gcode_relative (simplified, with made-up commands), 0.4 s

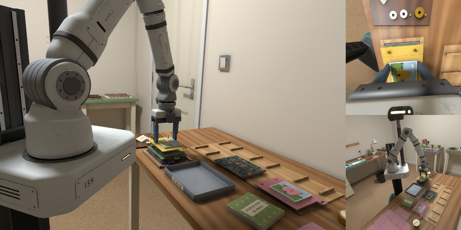R 183 401 75, 0 1 -100, 67 74 0, 73. Base. Camera 477 -403 363, -31 93 -22, 94 32 4

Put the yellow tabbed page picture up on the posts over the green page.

G91 G1 X-0.4 Y-0.1 Z-5.0 A0.0 B0.0 C0.0 S64.7
